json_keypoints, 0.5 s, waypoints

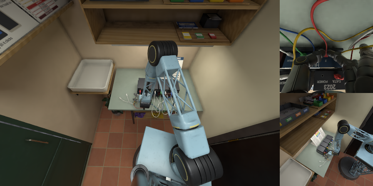R 574 349 41, 64 20 -74, -26 97 4, 2, tips 0 -14 175, 30 108 170, 0 11 176, -30 102 172. Base. Camera 7 223 1000, 53 16 -83, 28 -96 0
{"arm": {"points": [496.9, 324.4, 129.6, 577.0, 338.2, 40.6, 571.4, 359.3, 41.6], "thumb": [0.0, -14.2, 174.7], "index": [30.3, 108.4, 169.7], "middle": [0.0, 10.9, 176.1], "ring": [-30.3, 102.0, 172.3]}, "base": [0.0, 0.0, 0.000]}

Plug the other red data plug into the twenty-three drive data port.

{"arm": {"points": [497.1, 326.3, 129.1, 578.0, 339.0, 40.7, 572.1, 361.9, 41.7], "thumb": [0.0, -15.2, 175.7], "index": [30.3, 116.3, 163.3], "middle": [0.0, 11.9, 177.2], "ring": [-30.3, 116.6, 163.4]}, "base": [0.3, 0.0, -0.001]}
